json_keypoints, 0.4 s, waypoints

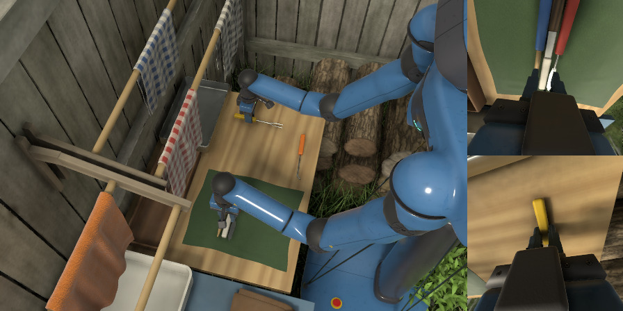R 585 -329 16, 0 0 -100, -4 -100 0, 17. L 542 116 52, 0 0 -100, -100 0 0, 28. Base. Camera 289 687 1423, 19 -50 -85, -96 -28 -5
{"right": {"points": [585.4, -329.1, 135.7, 585.9, -310.8, 15.7, 584.4, -347.5, 15.7]}, "left": {"points": [542.1, 116.0, 171.8, 518.4, 116.4, 51.8, 566.2, 116.2, 51.8]}, "base": [0.0, 0.0, 0.000]}

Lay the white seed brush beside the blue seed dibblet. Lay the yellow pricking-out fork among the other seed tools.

{"right": {"points": [585.3, -329.0, 135.8, 585.6, -319.2, 15.8, 584.8, -339.2, 15.8]}, "left": {"points": [542.1, 116.6, 176.2, 518.2, 117.0, 56.2, 566.0, 116.9, 56.2]}, "base": [0.0, 0.1, 0.000]}
